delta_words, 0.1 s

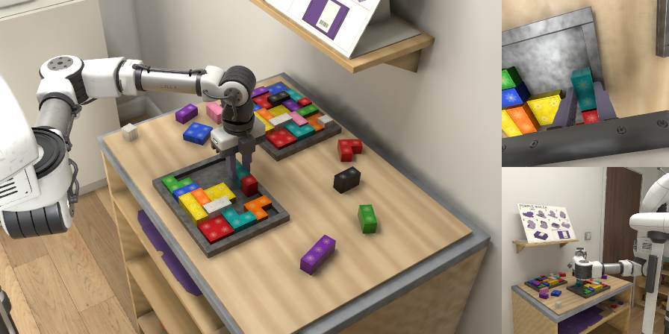R -25 899 1029, 0 100 0, 85 0 53, 26. Base. Camera 953, 0 65 76, 100 0 0

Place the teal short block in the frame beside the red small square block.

R down 3 close 11 B500500500
